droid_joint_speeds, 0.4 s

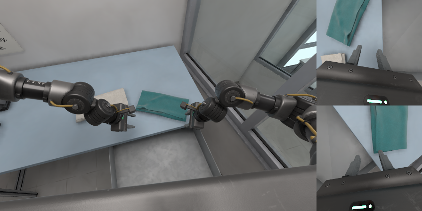R joints 48 41 -71 119 -70 -43 70, 448 -184 892, 32 24 -92, 93 -24 26, 51. L joints 83 28 -119 117 -33 -31 63, 453 81 921, 26 -42 -87, -94 9 -32, 43. Torso joints 846. Base. Head -6 56. Camera 121 -8 1530, 55 -6 -83, -10 -99 0

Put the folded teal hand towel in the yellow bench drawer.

[0.03, -0.12, -0.01, -0.19, -0.01, 0.02, 0.03, 0.54, 0.05, -0.20, 0.01, -0.60, -0.01, 0.60, -0.28, 0.59, 0.002, 0.000, 0.000, 0.000, 0.00, 0.00]
